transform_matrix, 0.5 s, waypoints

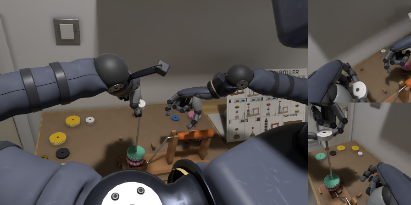R 443 -42 212, -23 39 -89, 87 50 0, 45, tips 15 6 121, 15 88 122, 6 44 74, -10 40 66, -21 39 59. L 443 92 279, 0 -32 -95, -96 25 -9, 18, tips 17 -23 107, 18 -68 108, 6 -45 63, -10 -43 56, -22 -41 51. Base. Camera -45 266 670, 74 -33 -58, -33 -94 11
right matrix: -0.448 0.865 -0.226 0.443 0.771 0.502 0.393 -0.042 0.453 0.002 -0.891 0.212; gripper: 0.045; thumb: 0.015 0.006 0.121; index: 0.015 0.088 0.122; middle: 0.006 0.044 0.074; ring: -0.010 0.040 0.066; little: -0.021 0.039 0.059
left matrix: -0.266 -0.964 0.002 0.443 -0.914 0.251 -0.318 0.092 0.306 -0.086 -0.948 0.279; gripper: 0.018; thumb: 0.017 -0.023 0.107; index: 0.018 -0.068 0.108; middle: 0.006 -0.045 0.063; ring: -0.010 -0.043 0.056; little: -0.022 -0.041 0.051
base: 0.000 0.000 0.000

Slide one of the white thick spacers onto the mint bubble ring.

right matrix: -0.448 0.865 -0.226 0.442 0.771 0.502 0.393 -0.041 0.453 0.002 -0.892 0.212; thumb: 0.015 0.007 0.121
left matrix: -0.266 -0.964 0.006 0.442 -0.915 0.250 -0.315 0.089 0.302 -0.090 -0.949 0.271; gripper: 0.003; thumb: 0.017 -0.028 0.105; index: 0.018 -0.062 0.106; ring: -0.011 -0.043 0.056; little: -0.021 -0.041 0.051
base: 0.000 0.000 0.001
